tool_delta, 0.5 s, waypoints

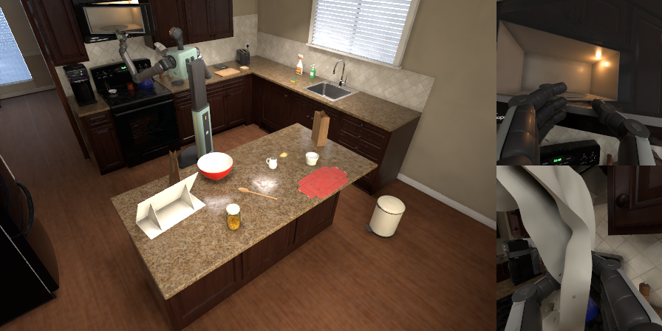R -1025 986 3635, -96 -16 25, 25 0 97, 2, tips 0 -22 144, 23 -4 145, 0 -3 145, -23 -3 145. L -1331 636 3254, -30 -38 87, 94 0 33, 36, tips 0 27 145, 23 -27 146, 0 -26 147, -23 -27 146. Base. Camera 2303, 0 59 81, 100 0 0

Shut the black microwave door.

R499502500500500500498t500510496i500495498m500494497r500495498 L459524599516500506501t500501500i500500500m500499500r500500500 B500500500
